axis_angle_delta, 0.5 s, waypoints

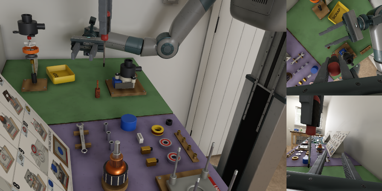R 655 -155 154, 26 97 0, 97 -26 0, 50. L 576 -150 252, -1 0 -100, -50 -86 1, 29. Base. Camera 734 712 484, -31 -82 -48, -95 30 10

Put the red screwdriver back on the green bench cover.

right position: 0.0 -0.1 -0.1; rotation: -0.03 -0.09 -1.00 0.5
left position: 8.7 5.2 -6.4; rotation: 0.04 0.01 1.00 13.7; gripper: 0.0
base: 0.0 0.0 0.0
